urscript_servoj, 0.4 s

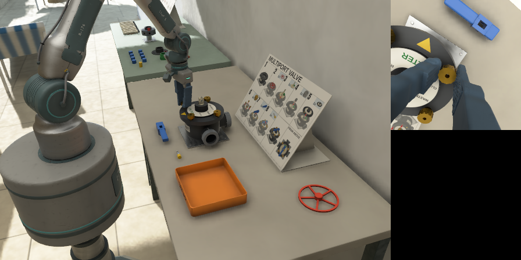R joints -34 31 115 0 34 12, 435 275 127, 0 0 -100, -39 92 0, 25. Torso joints 259. Base. Camera 311 -936 749, 12 84 -53, 98 -17 -5
servoj([-0.5979, 0.5391, 2.0017, -0.0012, 0.5996, 0.2019])
rq_move(185)
set_torso([0.259])
set_base([0.000, 0.000, 0.0000])

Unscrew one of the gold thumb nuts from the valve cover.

servoj([-0.5928, 0.5223, 2.0282, -0.0031, 0.5920, -0.7744])
rq_move(254)
